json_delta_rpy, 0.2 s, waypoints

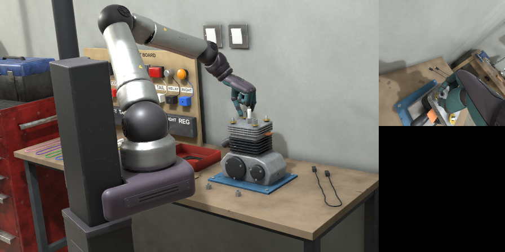R 534 205 1017, 0 0 -100, 69 -73 0, 2, tips 9 34 123, 17 59 125, 7 44 65, -10 41 58, -21 40 52. Base. Camera -523 -1169 1451, 50 82 -26, 84 -54 -7

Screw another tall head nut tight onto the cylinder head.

{"arm": {"position": {"x": -1.1, "y": -0.9, "z": 1.0}, "rotation": {"roll": -0.4, "pitch": 0.0, "yaw": -5.3}, "grip": 0.00, "thumb": {"thumb_x": 13.0, "thumb_y": 22.0, "thumb_z": -8.0}, "index": {"index_x": 2.4, "index_y": -20.6, "index_z": -8.8}, "middle": {"middle_x": 0.0, "middle_y": 1.0, "middle_z": -2.0}, "ring": {"ring_x": -1.0, "ring_y": 1.3, "ring_z": -1.5}, "little": {"little_x": 0.3, "little_y": 0.1, "little_z": 0.0}}, "base": {"forward": -0.2, "left": 0.5, "turn_left": 0.0}}
